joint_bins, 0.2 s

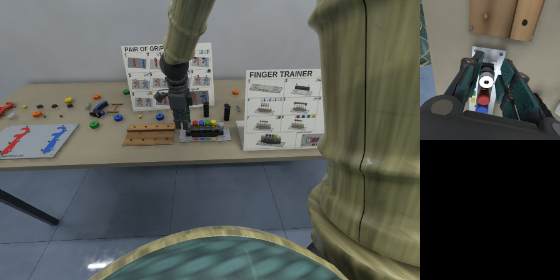R joints 154 -4 15 114 -4 -39 131, 654 -72 80, 1 0 -100, 92 -39 1, 31. Torso joints 421. Base. Head -17 46. Camera 127 -24 511, 67 -20 -72, -29 -96 0

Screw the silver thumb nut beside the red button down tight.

124 146 142 132 92 127 70 70 129 128 128 128 128 128
